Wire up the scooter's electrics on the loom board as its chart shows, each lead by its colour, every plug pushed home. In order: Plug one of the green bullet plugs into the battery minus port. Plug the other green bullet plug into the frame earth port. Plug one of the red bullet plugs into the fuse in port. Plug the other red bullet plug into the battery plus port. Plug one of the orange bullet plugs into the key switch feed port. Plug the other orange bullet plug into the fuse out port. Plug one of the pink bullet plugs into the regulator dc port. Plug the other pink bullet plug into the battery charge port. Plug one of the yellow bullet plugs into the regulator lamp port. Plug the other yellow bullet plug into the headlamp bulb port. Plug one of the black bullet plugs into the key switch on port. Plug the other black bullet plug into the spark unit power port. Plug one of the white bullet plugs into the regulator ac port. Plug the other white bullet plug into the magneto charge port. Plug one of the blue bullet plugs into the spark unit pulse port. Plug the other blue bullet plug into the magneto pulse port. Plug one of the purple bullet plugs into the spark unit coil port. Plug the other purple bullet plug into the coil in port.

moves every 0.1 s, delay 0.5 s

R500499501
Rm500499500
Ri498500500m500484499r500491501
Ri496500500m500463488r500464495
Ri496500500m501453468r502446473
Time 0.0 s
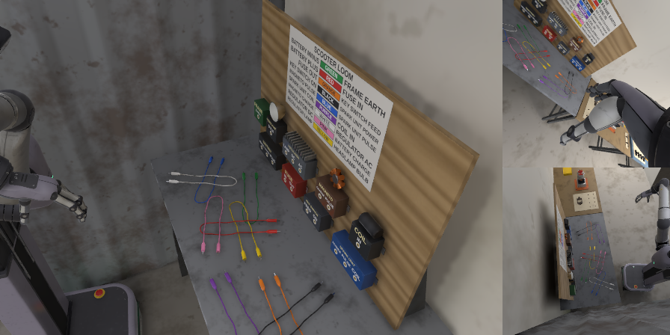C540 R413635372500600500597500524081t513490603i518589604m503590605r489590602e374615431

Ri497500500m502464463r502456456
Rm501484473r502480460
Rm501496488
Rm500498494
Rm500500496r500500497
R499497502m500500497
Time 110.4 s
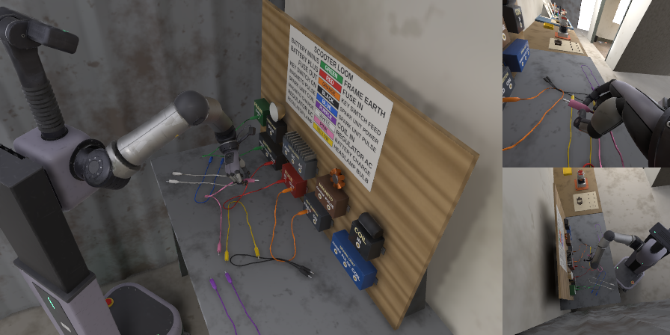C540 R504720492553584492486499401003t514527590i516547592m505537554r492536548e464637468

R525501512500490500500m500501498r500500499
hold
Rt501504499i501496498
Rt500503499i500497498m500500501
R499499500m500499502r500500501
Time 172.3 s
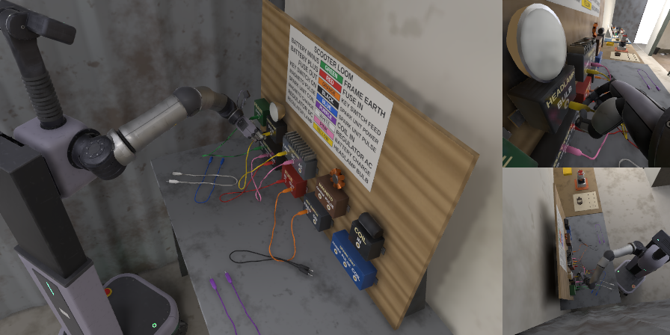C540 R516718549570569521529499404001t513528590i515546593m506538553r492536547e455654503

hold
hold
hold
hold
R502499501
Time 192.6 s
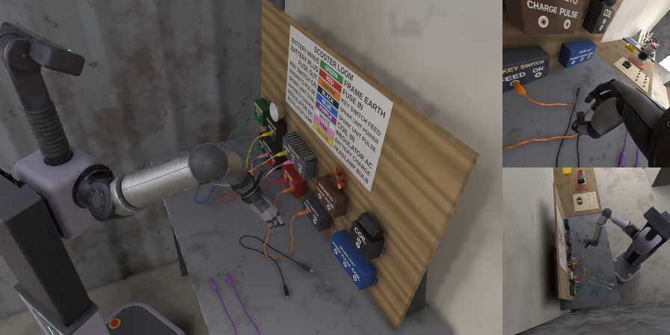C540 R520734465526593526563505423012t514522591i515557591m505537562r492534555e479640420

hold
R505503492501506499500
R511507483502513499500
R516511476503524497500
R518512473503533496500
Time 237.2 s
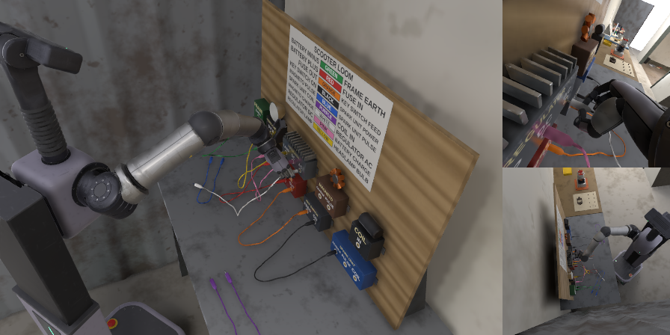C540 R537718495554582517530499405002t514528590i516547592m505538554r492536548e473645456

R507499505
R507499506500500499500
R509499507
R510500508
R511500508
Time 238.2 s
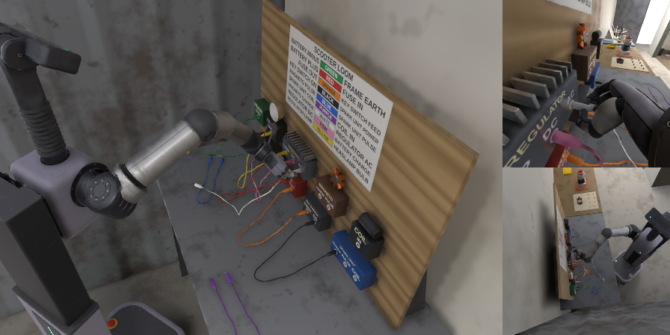C540 R540718497570568522530499405000t512530590i515548593m505538553r492536547e471645460

R503500503
R499500500
R498499499
R497499498
Rt506524484i506476479
hold
Rt504521487i505478483m500500499
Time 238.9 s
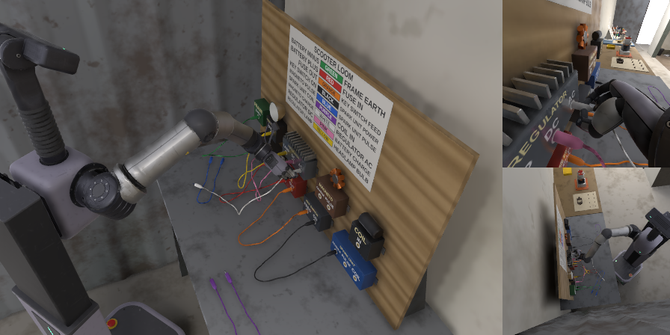C540 R540718497570568522530500405000t512530590i515548593m505538553r492536547e471645460

Rt504517490i504482487m500501498r500501499
Rt503513494i503486491
Rm500501500
R498499500m500500501
hold
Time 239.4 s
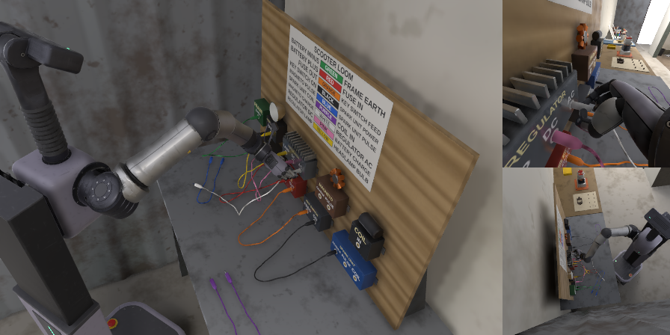C540 R539718497570568522530500405001t513529590i515547593m505538553r492536547e471644460

Rt503513493m500499501r500499501
Rt502509495i502491494m500499503r500499502
Rt501500499i500502497m500498506r500497505
Rt501494500i499509499m500499505r500497506
Rt501493501i499510499m500499507r500498506
Rt501493501i499509500m500500505r500500506
Rt500497500i499503500r500501506
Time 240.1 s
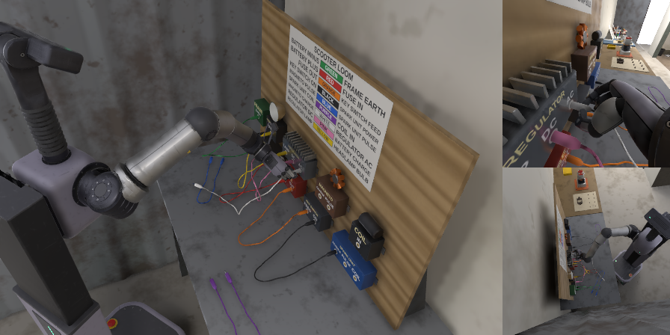C540 R539718496570568522530500405002t513529591i515547593m506538552r492536547e471644459

Rm500501502
R498498499t500501499i500499500
R491494498m499501502
R482489497500497500500
R467486499499488501500r500500499
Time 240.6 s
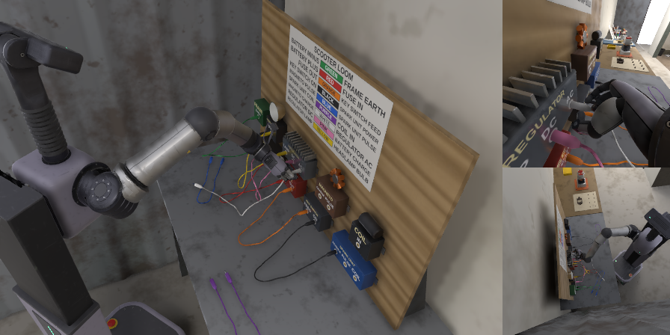C540 R539718496570568522530500405013t515521591i514558591m506536561r492533555e471644460

R453486501499478501500m500499500r500500498
R445491504498469502500
R442498508498463502500
R443506512497460502500m500500499
R444512515496459502500
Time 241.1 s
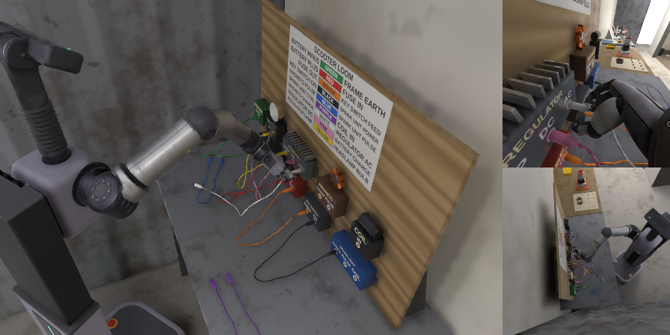C540 R536717496569568523532500405013t514522590i514557591m505537563r492534558e470640458

R446517517496459502500
R448520518496459502500
R450522519496459501500
R451524520496459501500
R453525522496459500500
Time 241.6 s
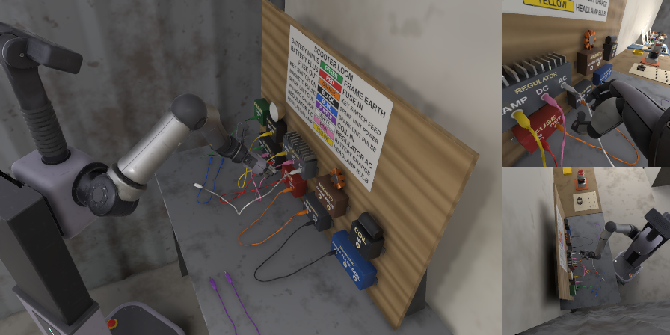C540 R516715499553570547568498427012t514522590i514557591m505536563r492534556e464628451

R454527523497459500500
R455528523497459499500
R455530523497459499500
R456531524497459498500
R457532524497459498500
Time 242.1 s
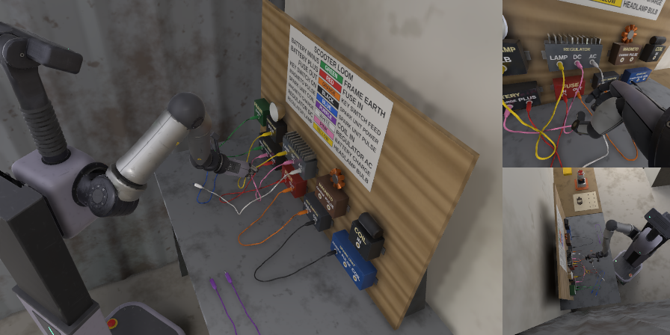C540 R496723507521574564596496472012t514522590i514557591m505536562r492534556e466629450

R459534524497459498500
R460535524497459498500
R462537524498459497500
R465538523499460497500
R472536520499466497500
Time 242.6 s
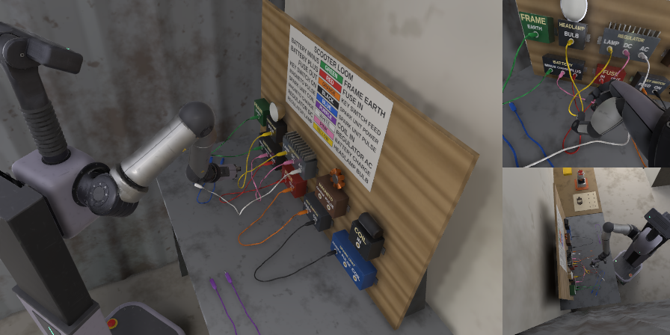C540 R478735516487577562596495526012t514522590i514557591m505536562r492534556e471638452

R479532515499473497500
R487523509499483498500
hold
hold
hold
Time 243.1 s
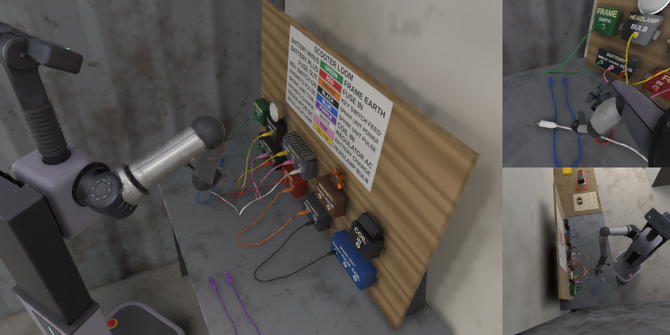C540 R463749525460580546569494572012t514522590i514557591m505536562r492534556e477653456

hold
hold
R489510508
R480520514501499500500
R477527516
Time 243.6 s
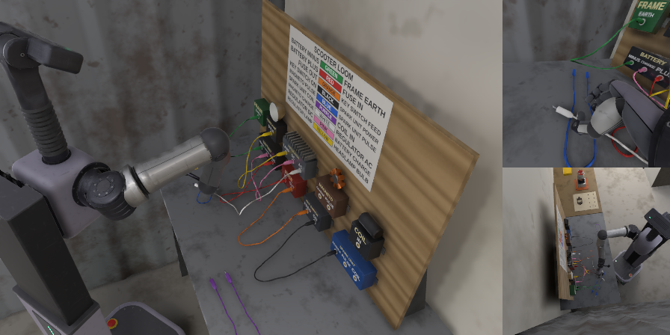C540 R458756527454581536554493584012t514522590i514557591m505536562r492534556e478659458

R482527513
R489521507
R494515503
hold
R498504500
hold
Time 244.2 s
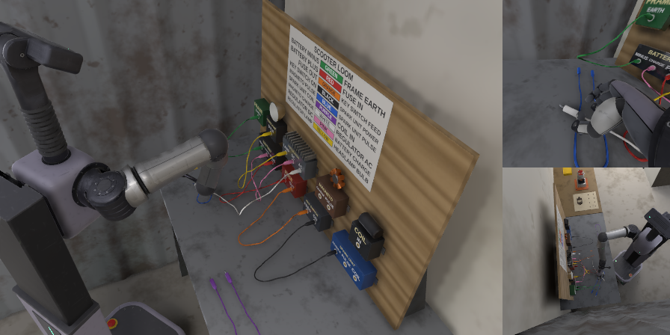C540 R454762531453581536553493584012t514522590i514557591m505536562r492534556e475665464

hold
Rt499499501r500499499
hold
hold
hold
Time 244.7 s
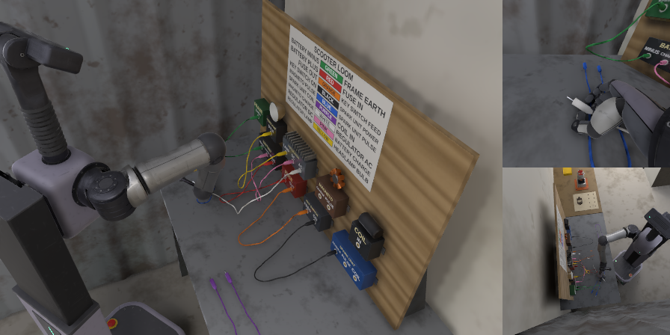C540 R452767532453580537553492584012t515523590i514557591m505536562r492534556e474669466

hold
Rt499503501i500496500
Rt500504501i501495500
hold
R499501501i500495500
